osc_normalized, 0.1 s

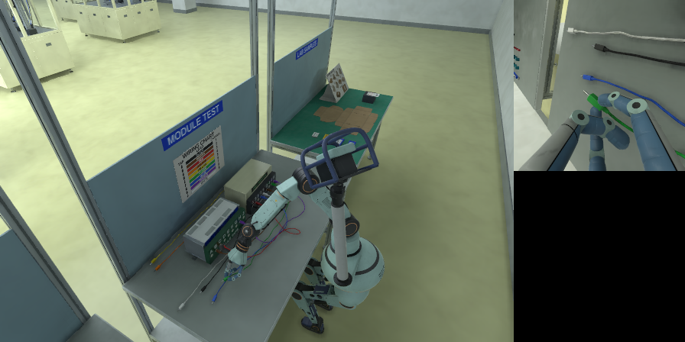R 354 505 70, 15 63 -76, -23 -73 -65, 17, tips 0 28 100, 11 0 144, -11 0 144. Base. Camera -198 1156 1350, 40 -68 -61, -87 -50 -1

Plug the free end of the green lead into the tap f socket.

[0.021, -0.085, 0.031, 0.019, -0.007, -0.108, 0.97, 0.000, 0.000, 0.000, 0.000, 0.000, 0.000, 0.000, 0.000, 0.000, 0.000, 0.000, 0.000]
